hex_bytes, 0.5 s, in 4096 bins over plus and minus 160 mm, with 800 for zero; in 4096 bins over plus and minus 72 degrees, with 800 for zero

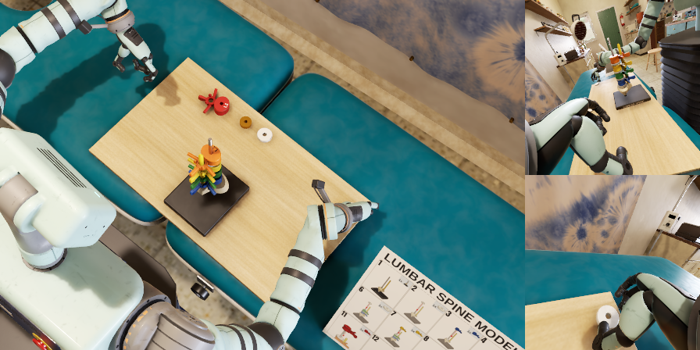R 280 1581 583, -2 90 43, 100 0 6, 29, tips 13 11 91, 13 68 91, 5 37 62. L -227 1443 834, -18 90 -39, -91 0 42, 30, tips 13 -10 91, 13 -69 91, 5 -36 63. Camera 2339, 4 92 38, 100 -4 0

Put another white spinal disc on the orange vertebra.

7787FD90E800800800A7F80180E7F37FA7EE7FF8008008008008008008008008009E3800800800800800800800800800
